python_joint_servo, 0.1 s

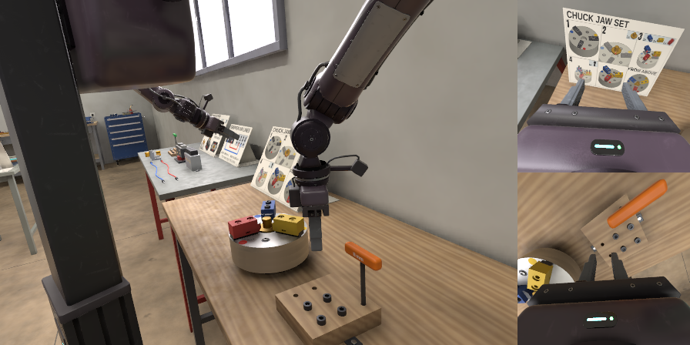R joints 66 67 -118 122 -48 -33 2, 252 -252 929, 0 0 -100, -73 -68 0, 28. L joints 86 82 -131 106 11 -14 -95, 539 373 1061, 81 -15 -57, -18 -98 0, 70. Torso joints 935. Base. Camera -198 -628 1232, 63 73 -26, 74 -67 -10
right.servo_j([1.150, 1.162, -2.063, 2.132, -0.840, -0.574, 0.044])
right.gripper.move(0.028)
left.servo_j([1.501, 1.434, -2.288, 1.853, 0.188, -0.249, -1.656])
left.gripper.move(0.070)
torso.move(0.935)
base.move(0.000, 0.000, 0.000)

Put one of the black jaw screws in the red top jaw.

right.servo_j([1.116, 1.202, -2.138, 2.060, -0.685, -0.557, -0.454])
left.servo_j([1.501, 1.431, -2.288, 1.849, 0.186, -0.249, -1.653])
